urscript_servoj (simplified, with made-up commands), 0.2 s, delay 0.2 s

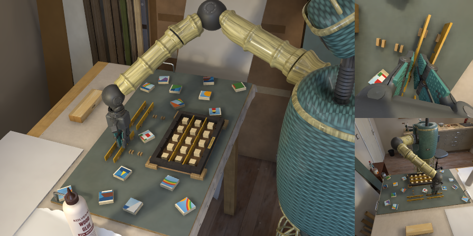R joints 110 21 52 86 -66 -63 -38, 832 -54 973, 0 0 -100, 100 2 0, 12. Torso joints 716. Base. Camera 86 961 2073, 34 -70 -63, -92 -38 -8
servoj([1.9196, 0.3624, 0.9072, 1.4989, -1.1601, -1.0964, -0.6643])
rq_move(228)
set_torso([0.716])
set_base([0.000, 0.000, 0.0000])

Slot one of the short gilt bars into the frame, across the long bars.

servoj([1.9105, 0.3553, 0.9002, 1.4957, -1.1641, -1.0827, -0.6595])
set_base([0.000, 0.000, 0.0002])
